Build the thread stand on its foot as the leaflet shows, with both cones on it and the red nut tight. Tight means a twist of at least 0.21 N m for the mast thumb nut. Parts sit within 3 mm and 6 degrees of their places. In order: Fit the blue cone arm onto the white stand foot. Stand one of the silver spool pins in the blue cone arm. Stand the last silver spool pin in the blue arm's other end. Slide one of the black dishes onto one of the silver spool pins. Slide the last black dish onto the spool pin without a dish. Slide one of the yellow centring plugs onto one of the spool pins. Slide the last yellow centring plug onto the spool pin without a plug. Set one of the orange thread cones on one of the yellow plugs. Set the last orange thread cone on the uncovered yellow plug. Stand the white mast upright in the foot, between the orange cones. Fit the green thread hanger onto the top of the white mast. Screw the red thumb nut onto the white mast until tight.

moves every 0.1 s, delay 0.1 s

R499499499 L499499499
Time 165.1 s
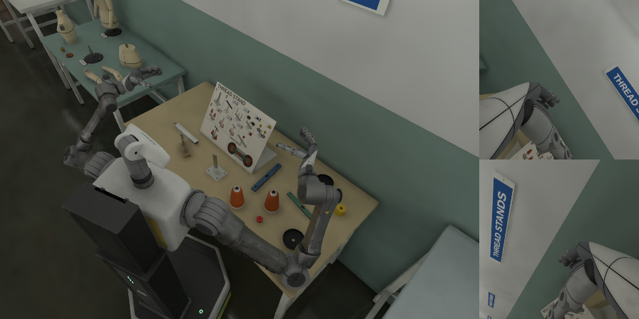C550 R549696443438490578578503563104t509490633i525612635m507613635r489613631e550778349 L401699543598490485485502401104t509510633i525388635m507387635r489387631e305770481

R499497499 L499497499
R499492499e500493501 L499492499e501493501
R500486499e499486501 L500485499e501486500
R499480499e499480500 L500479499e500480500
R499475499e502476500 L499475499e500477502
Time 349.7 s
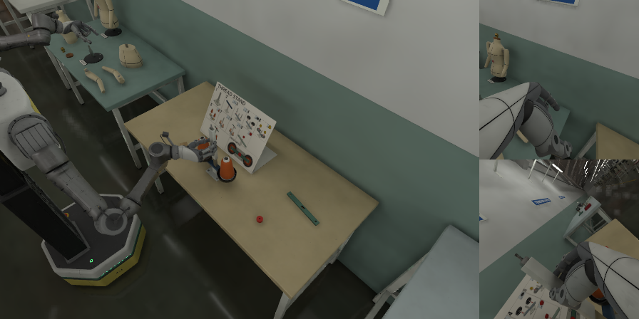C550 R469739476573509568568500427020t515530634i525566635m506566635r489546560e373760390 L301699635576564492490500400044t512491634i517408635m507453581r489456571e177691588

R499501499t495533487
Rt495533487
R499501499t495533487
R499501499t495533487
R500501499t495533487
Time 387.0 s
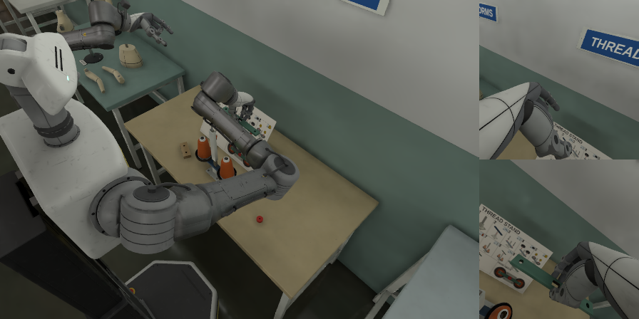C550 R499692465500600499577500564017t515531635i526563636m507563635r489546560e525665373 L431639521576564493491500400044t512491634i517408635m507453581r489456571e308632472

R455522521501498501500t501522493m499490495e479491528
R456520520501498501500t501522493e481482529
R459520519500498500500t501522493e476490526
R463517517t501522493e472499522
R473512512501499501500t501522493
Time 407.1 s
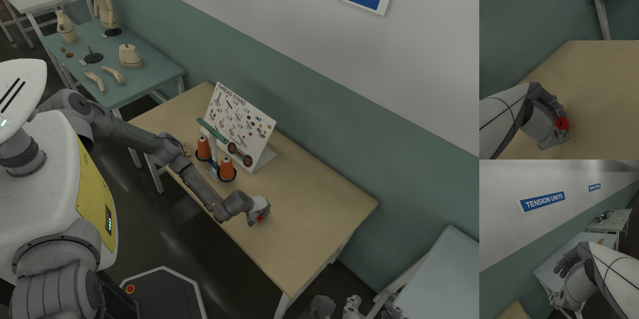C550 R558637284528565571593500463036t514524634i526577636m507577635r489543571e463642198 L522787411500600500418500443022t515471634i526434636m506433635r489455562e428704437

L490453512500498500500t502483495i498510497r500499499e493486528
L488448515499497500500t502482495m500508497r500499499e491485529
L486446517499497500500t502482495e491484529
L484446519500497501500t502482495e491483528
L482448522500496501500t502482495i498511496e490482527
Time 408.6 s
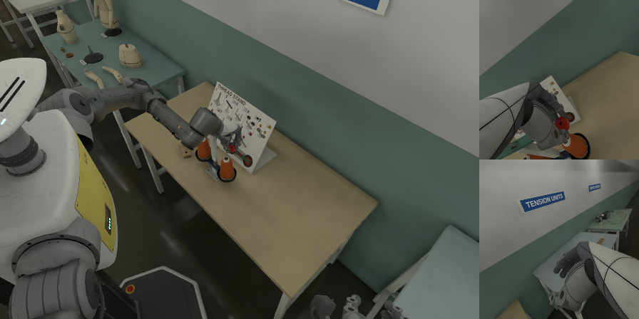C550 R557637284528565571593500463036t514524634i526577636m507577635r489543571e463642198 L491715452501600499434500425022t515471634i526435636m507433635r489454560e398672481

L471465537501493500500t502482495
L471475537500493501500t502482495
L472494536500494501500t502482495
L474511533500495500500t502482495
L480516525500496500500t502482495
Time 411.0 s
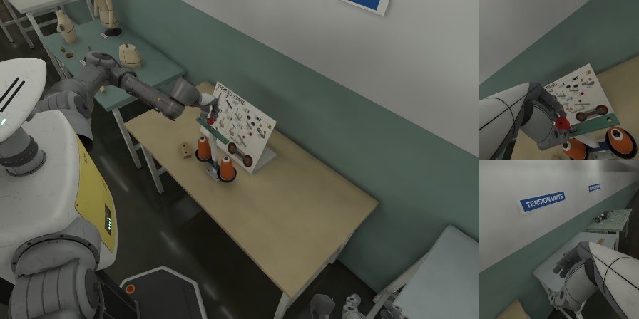C550 R557637284528565571593500463036t514524634i526577636m507577635r489543571e463642198 L470707479500600500447500415022t515471634i526435636m507433635r489454560e372653489

L500502499t502482495
L500503499t502482495
L500504499t502482495
L500505499t502482495
L500504499t502482495
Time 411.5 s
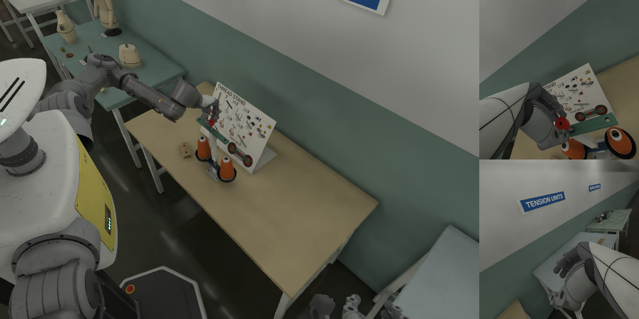C550 R557637284528565571593500463036t514524634i526577636m507577635r489543571e463642198 L471708479500600500447500415022t515471634i526435636m507433635r489454560e373655488

L499503499t502482495
L499503500t502482495
L499503500
L499503500e501500500
L499502500e500498501
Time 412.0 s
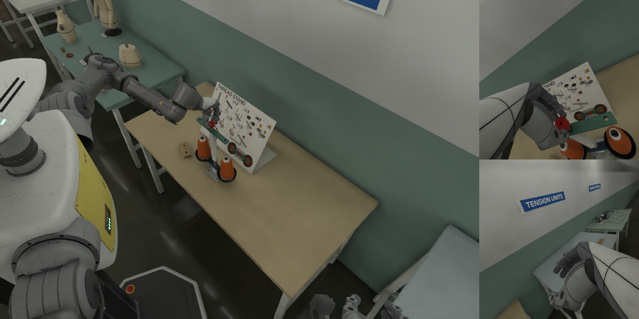C550 R557637284528565571593500463036t514524634i526577636m507577635r489543571e463642198 L471711478500600500447500415022t515471634i526435636m507433635r489454560e373656488

L499502500
L498504500
L498504500
L499504500
L499504500
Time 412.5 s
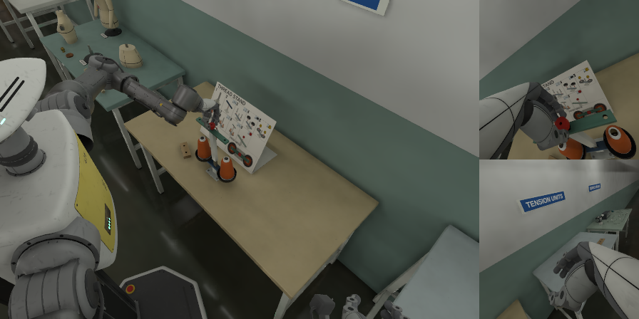C550 R557637284528565571593500463036t514524634i526577636m507577635r489543571e463642198 L471713478500600500447500415022t515471634i526435636m507433635r489454560e373657488

L499503500
L499502499
hold
hold
L499499500
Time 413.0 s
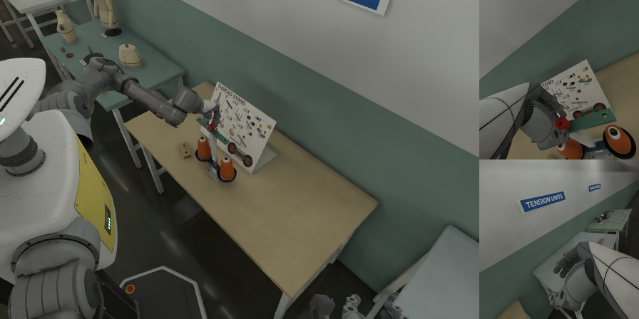C550 R557637284528565571593500463036t514524634i526577636m507577635r489543571e463642198 L471714478500600500447500415022t515471634i526435636m507433635r489454560e373658487

hold
hold
hold
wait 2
L499500500500523500500t504472490i497515494m499511495r500500501
L499500500500545500500t505461484i496521492m499517493
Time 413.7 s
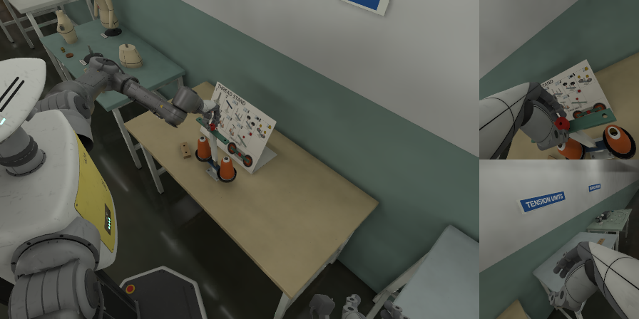C550 R557637284528565571593500463036t514524634i526577636m507577635r489543571e463642198 L472714478500600500444500417022t515471634i526435636m507433635r489454560e373658488

L497500499500554500500t505461483i496521491m499517492
L497500499500554499500t505461483i495522491m499518492r500500499e488446506
L498500499499548499500t505461483i494522491
L499500500499541499500t505461483
L499500500499538500500t505461483
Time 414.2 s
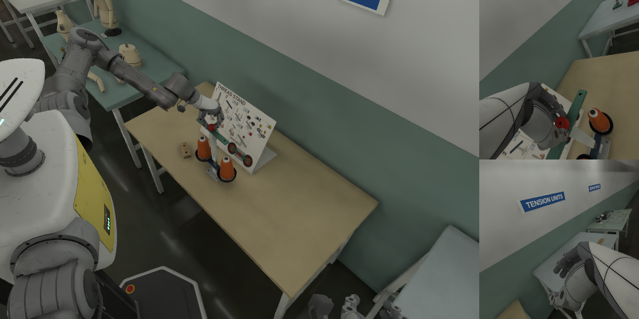C550 R557637284528565571593500463036t514524634i526577636m507577635r489543571e463642198 L471714477500600500400500495020t515470634i525434636m506433635r489454560e365633491

L499500502500534500500t505461483
L498500502500531499500t505461483
L498500500500531500500t505461483
Re500499500 L498500499500537501500t505461483e517518503
L498500499499546501500t505461483
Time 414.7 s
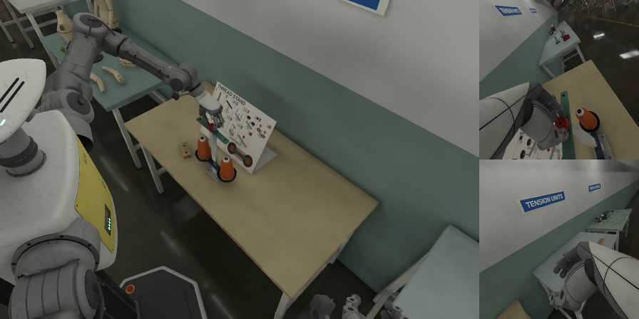C550 R557637284528565571593500463036t514524634i526577636m507577635r489543571e463642198 L471714478500600501416500555020t515470634i525434636m506433635r489454560e373622492

L498500499499552500500t505461483
L499499499499554500500t504461483
L499499499500555501500t504461483
L499499499501555501500t504461483
L499499499501555501500t504462483e549512495
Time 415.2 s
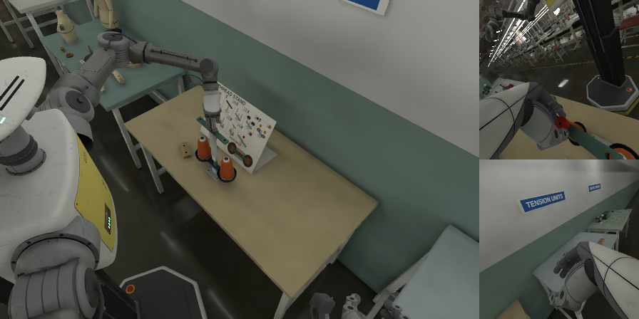C550 R557637284528565571593500463036t514524634i526577636m507577635r489543571e463642198 L470714478501600500487500599020t515470634i525434636m506433635r489454560e388637493

L499499500501555501500t504461483
L499499500501555501500t504461483
L500499500501555501500t504461483e536496493
L500499500501543501500t504461483e530486495
L499499500501522501500t503461483
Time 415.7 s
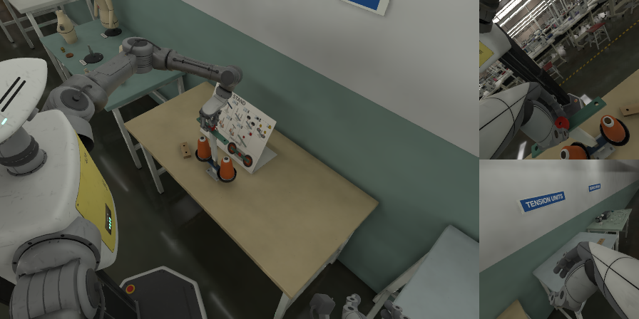C550 R557637284528565571593500463036t514524634i526577636m507577635r489543571e463642197 L470714478501600499582500557020t515470634i525434636m506433635r489454560e409640490

Lt503461483
Lt503462483
Lt503462483
Lt501479494i499512496m500509496
Lt500500501i500501500m500501500
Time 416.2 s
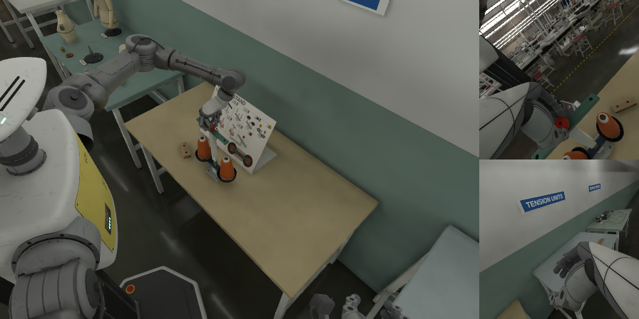C550 R557637284528565571593500463036t514524634i526577636m507577635r489543571e463642197 L470714478500600500588500547020t515470634i525434636m506433635r489454560e413638489

Lt500501500i500499500m500499500
hold
Lt500499499i499499500m500499500
Lt500500499i499499500m500499500
Lt500503499i499495499m500495499r500500501
Lt499506500i500489499m501491500r500502505
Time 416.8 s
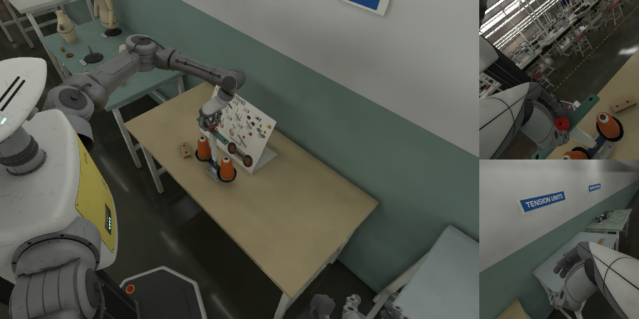C550 R557637284528565571593500463036t514524634i526577636m507577635r489543571e463642197 L470714478500600500588500547026t515473634i524431636m505431636r489454560e413638489

Lt499506500i501489499m501490499r500503507
Lt500503500i501494500m501495500r500503507
Lt500499500i501499500r500501506
hold
hold
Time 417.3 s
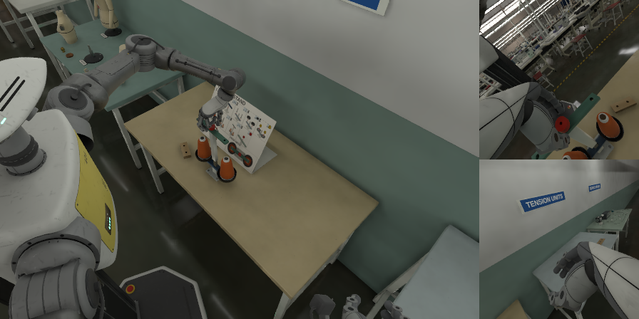C550 R557637284528565571593500463036t514524634i526577636m507577635r489543571e463642197 L470714478500600500588500547040t514478634i525421635m507422635r489457569e413638489

Lr500500501
Lr500500501
hold
L499499500500488500500
L499500499500465499500
L498500500500449499500e477495506
L498499500499445500500
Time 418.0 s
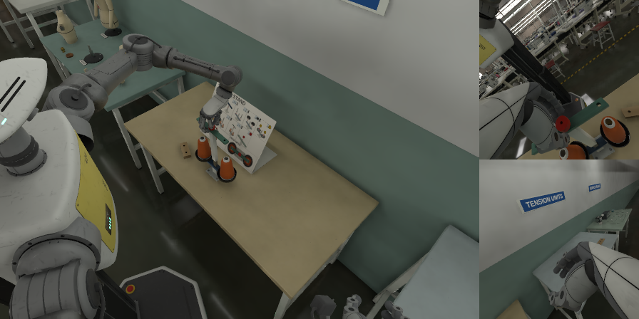C550 R558637284528565571593500463036t514524634i526577636m507577635r489543571e463642197 L470714478500600501575499567039t514477634i526421635m507422635r489457571e410638490

L498499500499444500500
L499499500499444499500e460485506
L499498500499444499500
L499498499499444499500
L500498499500447498500
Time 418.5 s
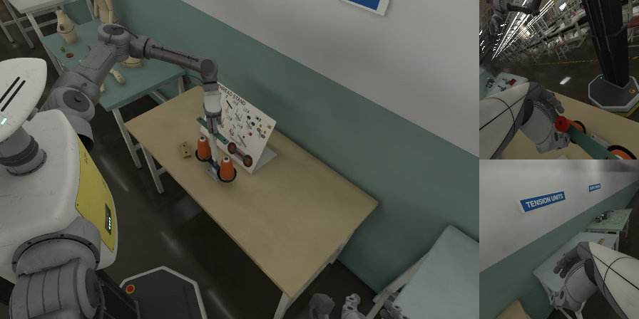C550 R557637284528565571593500463036t514524634i526577636m507577635r489543571e463642197 L471714478499600500470499596039t514477634i526421635m507422635r489457571e390631493

L499499500500452499500e472474498
L499500501500457499500
L499500500500463498500
L500499499500469498500
L499498498500472498500
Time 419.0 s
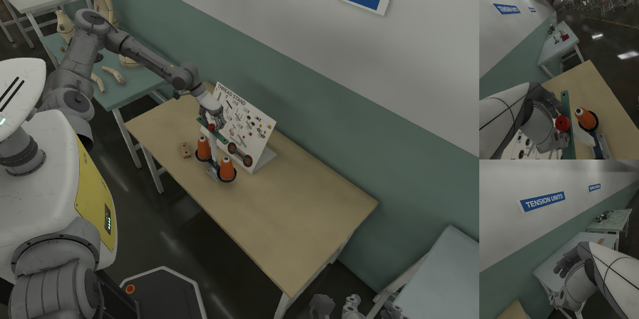C550 R557637284528565571593500463036t514524634i526577636m507577635r489543571e463642198 L471714478499600500410499544039t514477634i526421635m507422635r489457571e375619492

L499499497500472499500
L499500497500468499500
L499500499500464499500
L499499500500460498500
L500499500501453499500
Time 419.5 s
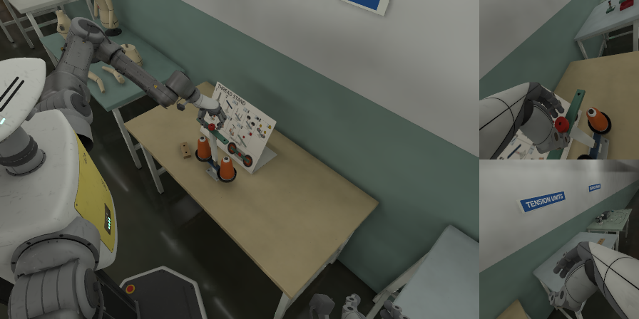C550 R557637284528565571593500463036t514524634i526577636m507577635r489543571e463642197 L471714478499600499401499486039t514477634i526421635m507422635r489457571e368625492

L500499501501447499500
L500499501501444500500
L499500500501444500500
L499500499501444501500
L498499500501448501500
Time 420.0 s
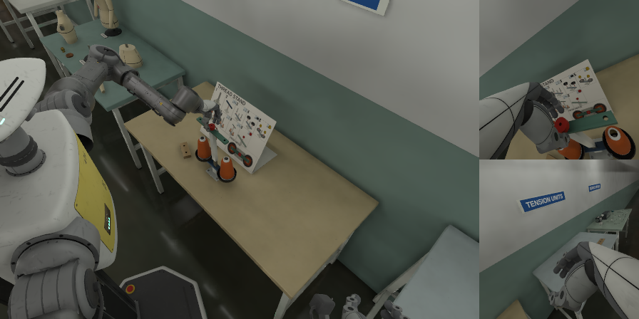C550 R557637284528565571593500463036t514524634i526577636m507577635r489543571e463642198 L471714479501600499458499409039t514477634i526421635m507422635r489457571e375648490

L498498499501468501500
L498499499501488502500
L498499499
hold
hold
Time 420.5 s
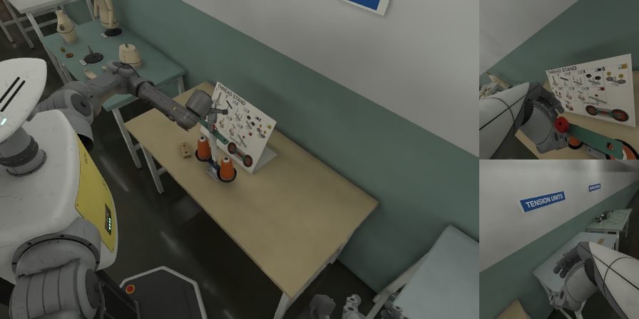C550 R557637284528565571593500463036t514524634i526577636m507577635r489543571e463642197 L471714478500600500497500400039t514477634i526421635m507422635r489457571e387661487

hold
hold
hold
Lt500497500i500503500m500503500
L498500500t501496500i500505500m500505500
hold
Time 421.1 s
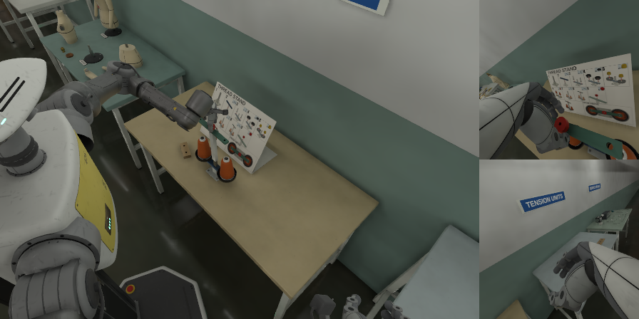C550 R557637284528565571593500463036t514524634i526577636m507577635r489543571e463642197 L471714479500600500497500400038t514476634i526422635m507422635r489457571e388661487

Lt500497500i500505500m500505500
Lt500497500i500505500m500505500
Li500505500m500505500
Lt500497500i500505500m500505500
Lt500501500i500505500m500499500
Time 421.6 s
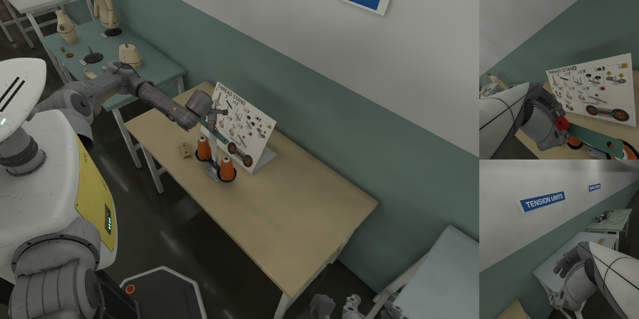C550 R557637284528565571593500463036t514524634i526577636m507577635r489543571e463642198 L471714479500600500497500400027t515472634i526429635m507429635r489457571e388662487

Li500505500m500499500
Lt501492499i499503499m500504499
Lt502477494i498508497m500512496r500499497
Lt503475492i498509496m500512495r500500497
Lt502474492i498512496m499513495r500500497
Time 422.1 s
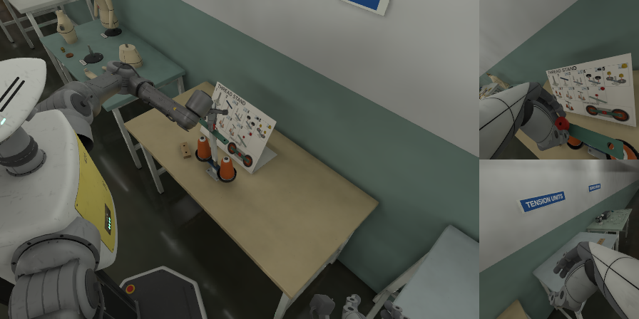C550 R557637284528565571593500463036t514524634i526577636m507577635r489543571e463642198 L471714479500600500497500400023t515471634i525433635m507432635r489457571e388661487

Lt502473491i498513495m499514494r500500497
Lt502474491r500500497
Lt502474491m500513494r500500497
Lt502474491r500499497
Lt502474491r500499497
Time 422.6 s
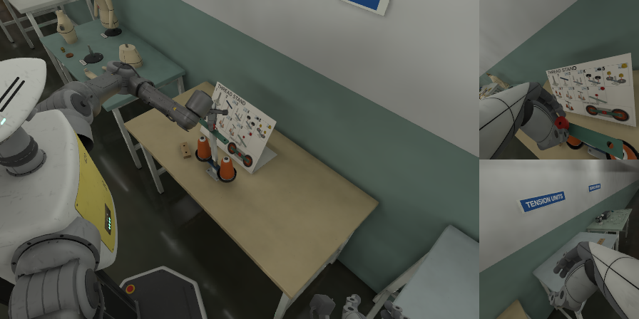C550 R557637284528565571593500463036t514524634i526577636m507577635r489543571e463642197 L471714479500600500497500400021t515470634i525433635m506432635r489456565e388662487

L499499500500512499500t502474491r500499497
L499500500500534499500t502474491r500499497e472471509
L498499499500550500500t502472490i498513495m499514494
L497499499500555500500t503468488i498515495m499516493r500499499
L497499499500556499500t503465485i498517493m499517492r500499499e463448505
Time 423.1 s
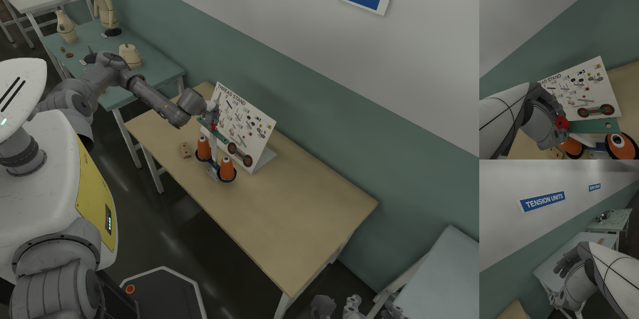C550 R557637284528565571593500463036t514524634i526577636m507577635r489543571e463642198 L471714478500600500456500410021t515470634i525433635m507432635r489455561e378651490

L498499500499556499500t504463484i497518493m500518491
L499500500499553499500t503464484
L498500500499548499500t503464485
L498499500499543499500t503464484
L498499501499536499500t503464484
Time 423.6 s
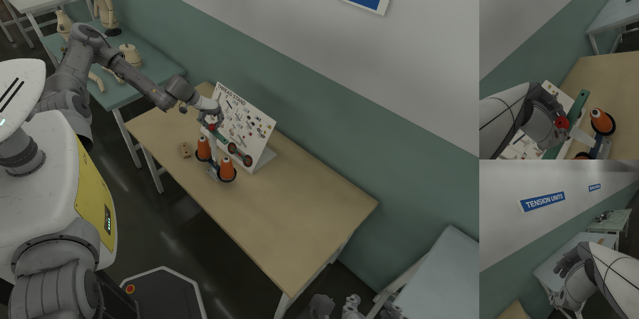C550 R557637284528565571593500463036t514524634i526577636m507577635r489543571e463642198 L471714478499600501401499488021t515469634i525434635m507432635r489454560e367628491

L499499501499530499500t503464484
L498499501500527500500t503464484e521480502
L498499501500526500500t503464485
L499500500500530500500t503464485
L499499498500535501500t503464485e514520503
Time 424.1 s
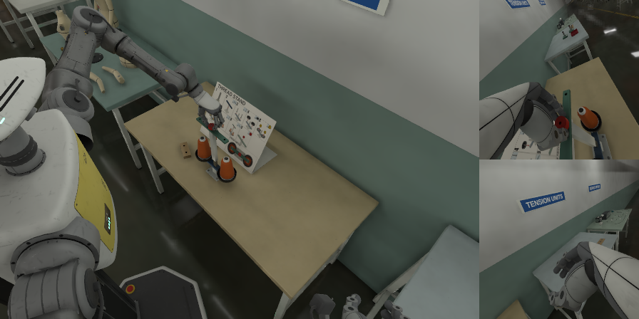C550 R557637284528565571593500463036t514524634i526577636m507577635r489543571e463642198 L470714479501600501410500543021t515469633i525434635m507432635r489454560e375616492

L499499498499538501500t503464484
L498499500499544501500t503464484
L499499500500551500500t503464484
L499499499500555500500t503464485e543526499
L499499499500556501500t503464485
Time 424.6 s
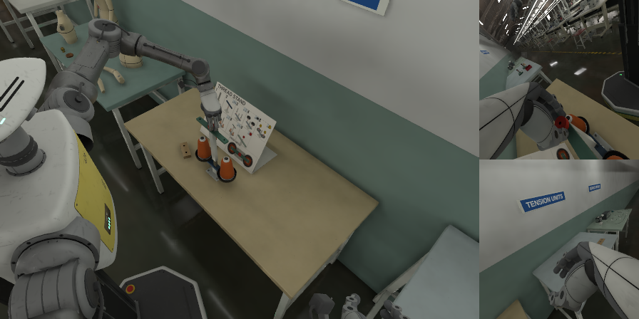C550 R557637284528565571593500463036t514524634i526577636m507577635r489543571e463642197 L470714479501600500466500594021t515469633i525434635m507432635r489454560e386628493

L500499500501556501500t503464485e548518495
L500499500501555501500t503464484e546511493
L499498500501555501500t503464484
L499499500502556501500t503464485e536504492
L499499500502556501500t503464485
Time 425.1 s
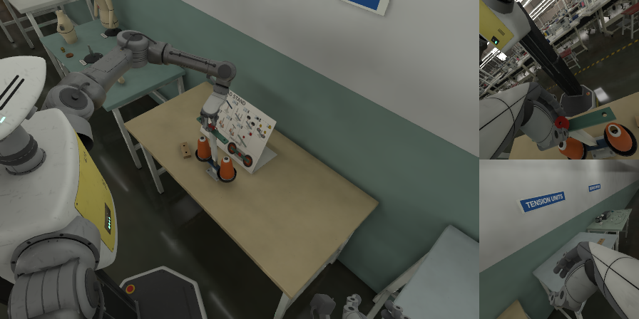C550 R557637284528565571593500463036t514524634i526577636m507577635r489543571e463642197 L470714479502600499554500584021t515469634i525434635m507432635r489454560e407636491

L500498500501554501500t503464484e525495494
L500499500501537501500t503464484
L500498500501515500500t503464485
Lt503464485
Lt503464485
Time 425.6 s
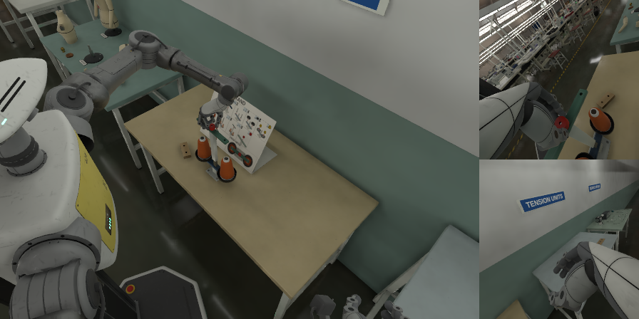C550 R557637284528565571593500463036t514524634i526577636m507577635r489543571e463642197 L470714479500600499599500515021t515469634i525434635m507432635r489454560e416634489

Lt503464484
Lt503464484
Lt503464484
L498498500t503464485
L498498500t503464485
Lt503464485
Lt503464484m498519491
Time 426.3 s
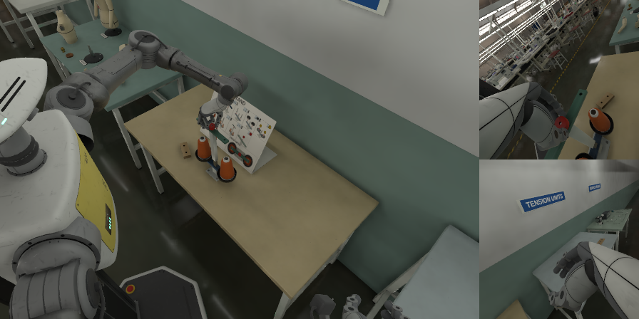C550 R557637284528565571593500463036t514524634i526577636m507577635r489543571e463642197 L470714479500600500599500515021t515469634i525434635m507432635r489454560e416634489

Lt503464484
Lt501477492i499511496m499512495
Lt500496499i500502499m501502499
Lt500501500i500499500m501499500
Lm501499500
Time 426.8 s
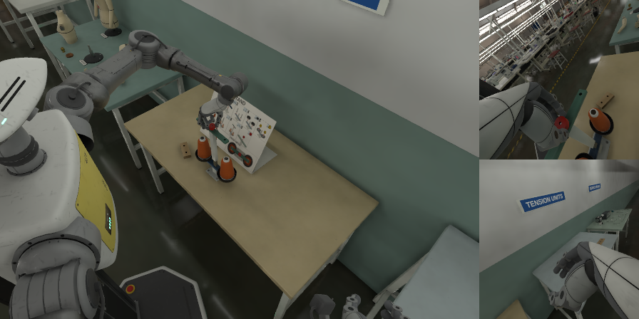C550 R557637284528565571593500463036t514524634i526577636m507577635r489543571e463642197 L470714479500600500599500515023t515471634i526433635m506431635r489454560e416634489

Lt500500499i499499500m501499500
hold
Lt500503500i500496500m501496500
Lt499506501i500491500m500492500r500502504
Lt499506501i500491500m500492500r500503507
Lt499503501m499495500r500503507
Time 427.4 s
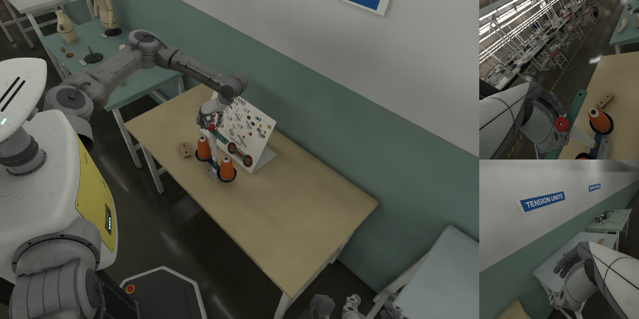C550 R557637284528565571593500463036t514524634i526577636m507577635r489543571e463642197 L470714479501600500599499515035t514476634i525425635m508424635r489455562e416634489

Li500498500m499499500r500501506
Lt500499500r500500505
hold
hold
hold
L499499500500501500500
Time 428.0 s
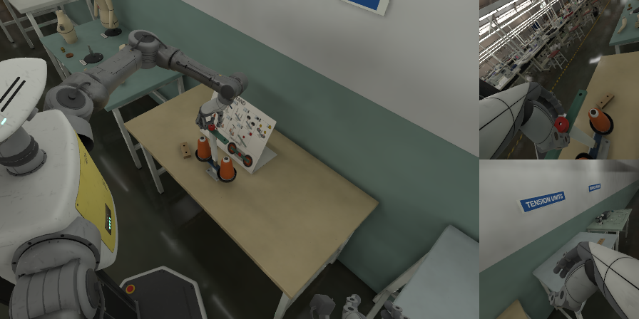C550 R557637284528565571593500463036t514524634i526577636m507577635r489543571e463642197 L470714479501600500599499515040t514477634i525422635m507422635r489457571e416634489

L499499500500492500500
L498500500500470500500e497498501
L498500500500452500500
L498499500499445500500
L498499500499443499500e473494507
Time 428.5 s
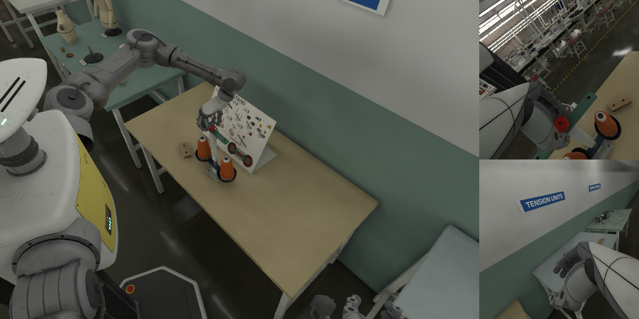C550 R557637284528565571593500463036t514524634i526577636m507577635r489543571e463642197 L470714479500600500591499542040t514477634i525422635m507422635r489457571e414633490

L498499500499443499500
L498498499499444499500
L499498499499444499500e461484505
L499498499499443499500
L499499500499443499500
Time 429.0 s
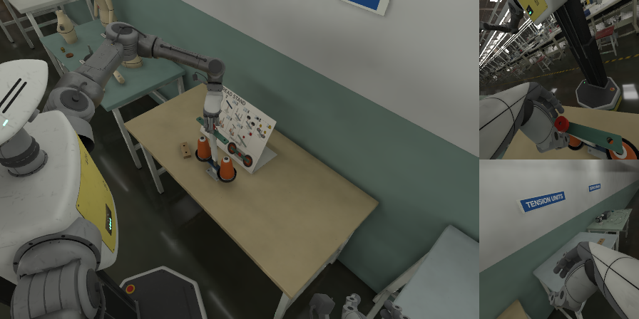C550 R557637284528565571593500463036t514524634i526577636m507577635r489543571e463642197 L470714478500600501509499600040t514477634i525422635m507422635r489457571e395628493

L499499500499447499500
L499498500500457499500
L499499499500465499500e483479497
L500499500500468498500
L500499500500472498500
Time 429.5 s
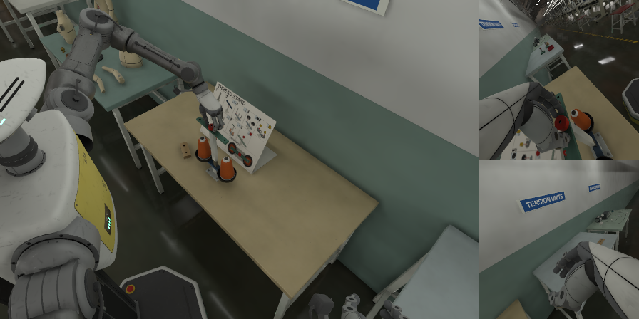C550 R557637284528565571593500463036t514524634i526577636m507577635r489543571e463642197 L470714479499600500422499562039t514477634i525422635m507422635r489457571e379617493

L499498498500476499500
L499498498500478499500
L499499497500478499500
L499500498500478499500
L499500498500473499500
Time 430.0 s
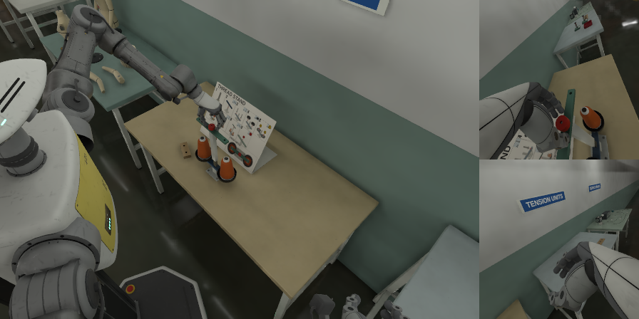C550 R557637284528565571593500463036t514524634i526577636m507577635r489543571e463642197 L470714478499600500402499520039t514477634i525422635m507422635r489457571e372616492

L500499499500463499500
L500499500500456499500
L500499500501450499500e510530502
L500499500501446499500
L501499500501444500500e533540502
